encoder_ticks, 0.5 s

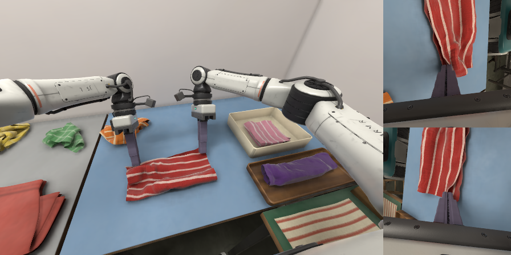R joints 87 23 -91 61 114 -106 -49, 459 -147 32, -51 12 -85, 86 4 -51, 2. L joints 100 7 -119 53 -46 99 -51, 458 89 34, -52 1 -86, -86 -1 52, 2. Torso joints 222. Base. Head -15 42. Camera 151 -22 438, 72 -19 -67, -26 -97 0
3039,2313,1008,2745,3344,841,1485,2,3181,2124,691,2650,1530,3175,1470,2,222,0,0,2048,1876,2525

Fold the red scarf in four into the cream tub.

3039,2313,1008,2745,3344,841,1485,26,3182,2126,691,2654,1529,3172,1472,26,222,0,0,2048,1876,2525
